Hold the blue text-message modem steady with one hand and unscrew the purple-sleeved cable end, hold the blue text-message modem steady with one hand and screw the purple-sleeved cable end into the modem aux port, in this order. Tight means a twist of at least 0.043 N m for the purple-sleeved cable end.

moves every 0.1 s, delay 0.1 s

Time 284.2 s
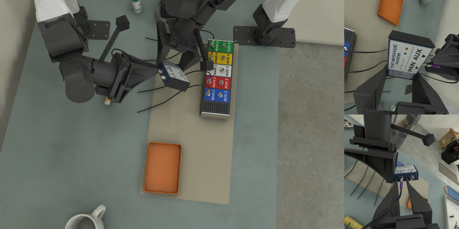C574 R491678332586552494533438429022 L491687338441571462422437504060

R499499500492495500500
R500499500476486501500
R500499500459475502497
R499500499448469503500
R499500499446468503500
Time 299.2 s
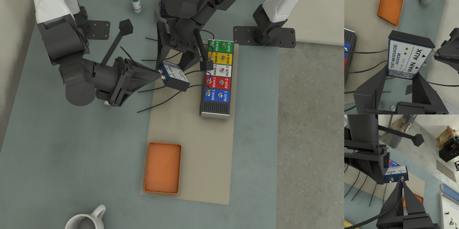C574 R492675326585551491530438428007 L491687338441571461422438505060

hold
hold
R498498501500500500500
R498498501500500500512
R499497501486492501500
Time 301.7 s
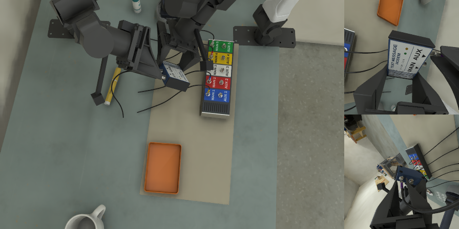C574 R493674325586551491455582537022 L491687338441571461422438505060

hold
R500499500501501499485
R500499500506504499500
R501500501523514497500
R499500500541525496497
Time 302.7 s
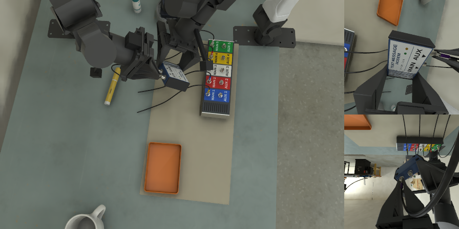C574 R493675325586550490504513599008 L491687338441571461422438505060

R501500505556531494500
R501499505556531494500
R501499505556531494500
R502498504556531494500
R502497504556532494500
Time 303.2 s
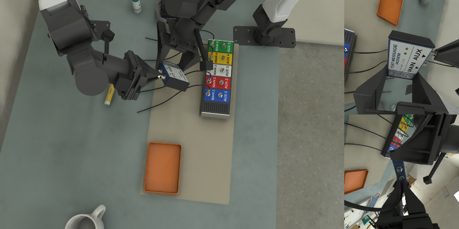C574 R493675326585551490548431554008 L491687338441571461422438505060

R502497504556532493500
R502497503555531493500
R502498502555531493500
R502498502551530494507
R502498501534521496500
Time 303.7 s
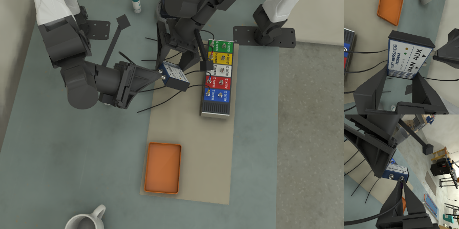C574 R493675326585551491537428441008 L491687338441571461422437504060

R501498501513508498519
R500499501484491501500
R500499502461476503500
R499497500448469504500
R498498500444467505500
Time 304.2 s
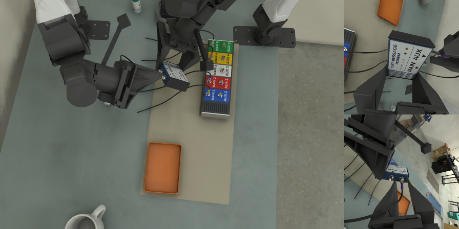C574 R493674327586550491546416473027 L491687338441571461422437504060

R498499501444467506500
R499500500445467506500
R500500499445468506500
R500501498445468506500
R499499498444468506500
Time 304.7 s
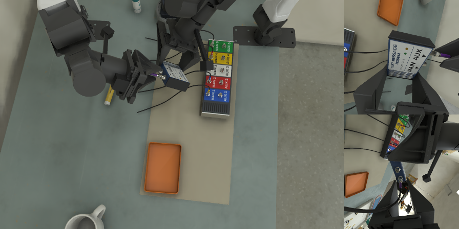C574 R492675327586550491542439567027 L491687338441571461422437504060

R499497498444467506500
R500496500444468505500
R501499500444467505500
R501501500445468506500
R501501498445468506495
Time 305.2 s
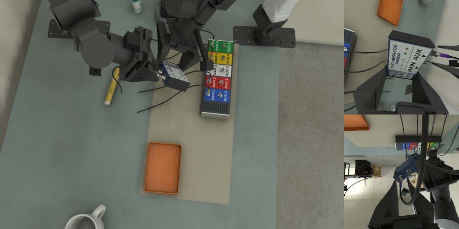C574 R493674326586550491493529596027 L491687338441571461422437504060

R501499499444467506500
R501498499448470505484
R501498500467481503500
R500500501492495500500
R500500501521512498500
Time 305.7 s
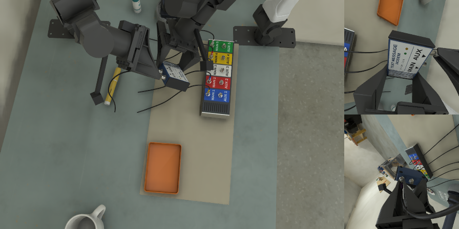C574 R493674325586551491456581540008 L491687338441571461422437504060

R501501503541524495497
R500501502552530495500
R500501502554531494500
R501500504555531494500
R501500504556532494500
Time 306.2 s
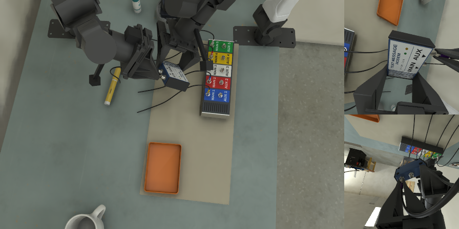C574 R493675325586551490492531595008 L491687338441571462422437505060

R502499504556531494500
R502498504555531494500
R502498504555531493500
R502497504555532493500
R502497503555532493500
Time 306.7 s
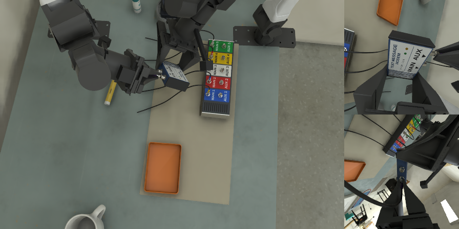C574 R492675326585551490542443571008 L491687338441571462422438505060

R502496503555531493500
R502496503554531493500
R502496502554531493500
R502497501554531493500
R502497501550530493507
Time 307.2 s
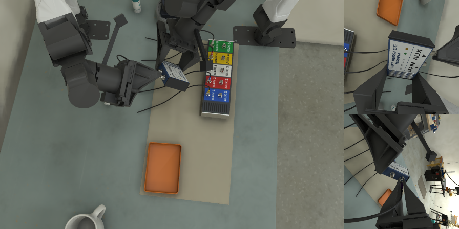C574 R493675326585552491547417469008 L491687338441571461422437505060

R502498500534521495500
R501499500513508498515
R500499500484490501500
R499498502460476503500
R499497500448469505500
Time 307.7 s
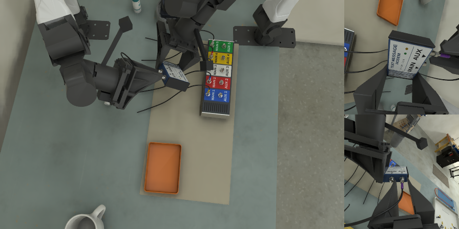C574 R493675327586551491538426445028 L491687338441571461422437504060

R498498499446468505500
R499499500445468506500
R499500500445467506500
R499500499444467506500
R500499499444467506500
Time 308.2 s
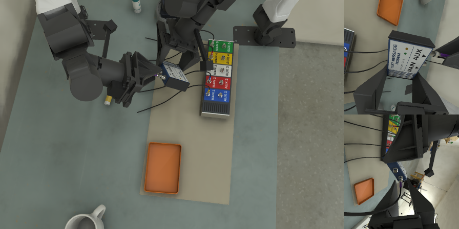C574 R492674326586550491545433558028 L491687338441571461422437504060

R500499499444468506500
R500498499444467505500
R500498499444467505500
R501499499444467505500
R502500499444468505500
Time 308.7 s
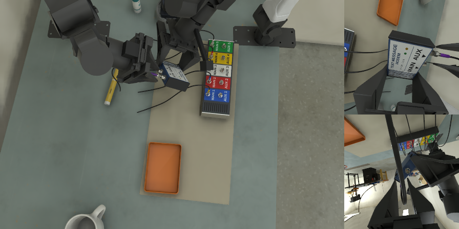C574 R492674326586550492498519598028 L491687338441571461422437504060

R502499499444468506495
R502499499444468506500
R501498499448469505500
R500498500466480503500
R502498501484491501500
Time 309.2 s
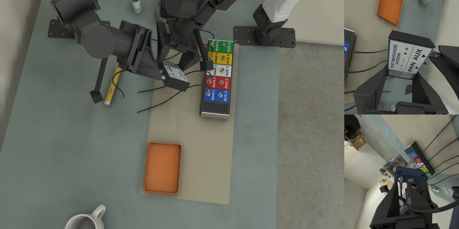C574 R493674325585551491457579544023 L491687338441571461422437504060

hold
hold
hold
hold
hold
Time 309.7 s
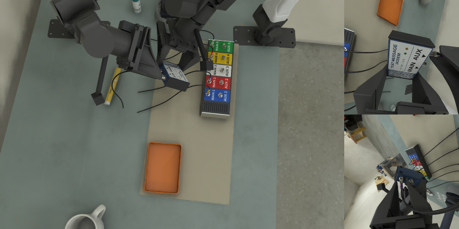C574 R493674325586551491455582537023 L491687338441571461422437504060

hold
hold
hold
hold
hold
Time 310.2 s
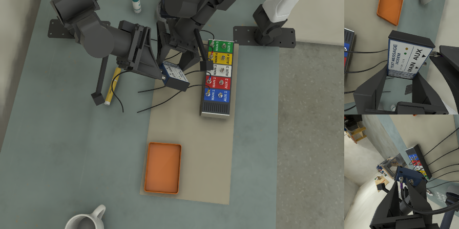C574 R493674325586551491455582537023 L491687338441571461422437504060

R500499501501501499484
R500499501507504499500
R500500501524514497500
R499501500541524496500
R499501501552530495500
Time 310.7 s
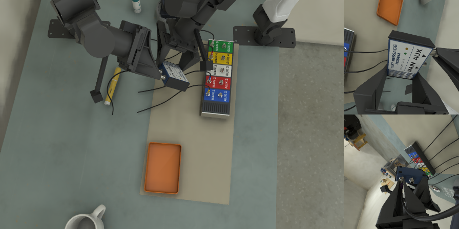C574 R493674325586550491464573558008 L491687338441571462422437505060

R500501503554531495497
R500500503555532494500
R500500504556532494500
R500500504555531494500
R500499504555531494500
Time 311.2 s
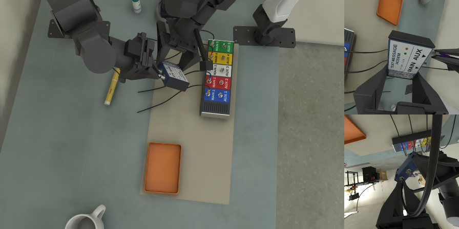C574 R493675325586551490515494599008 L491687338441571462422437505060

R501499504556532494500
R501498504556532494500
R501498504555531494500
R501498504555531493500
R501497503555531493500
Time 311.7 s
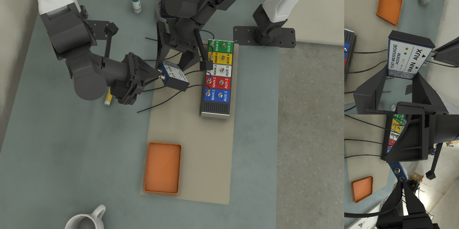C574 R493675326585551490551421534008 L491687338441571461422437505060

R501497503555531493500
R502497502554531493500
R501498501551530494507
R501498500536521496500
R501498500514508498512
